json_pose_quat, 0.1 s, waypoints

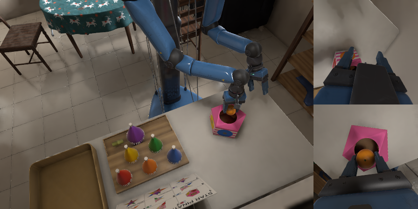R 492 103 163, 11 -4 -99, -32 -95 0, 50. L 456 281 186, 49 9 -86, 82 27 50, 70. Base. Camera 900 -361 1094, -53 11 -84, 35 93 -10
{"right": {"position": [0.492, 0.103, 0.163], "rotation": [0.010, 0.985, -0.161, 0.057], "gripper": 0.050}, "left": {"position": [0.456, 0.281, 0.186], "rotation": [0.179, 0.575, 0.776, 0.189], "gripper": 0.070}, "base": [0.000, 0.000, 0.000]}

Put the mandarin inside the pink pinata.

{"right": {"position": [0.494, 0.101, 0.144], "rotation": [0.011, 0.985, -0.162, 0.064], "gripper": 0.047}, "base": [0.000, 0.000, 0.001]}
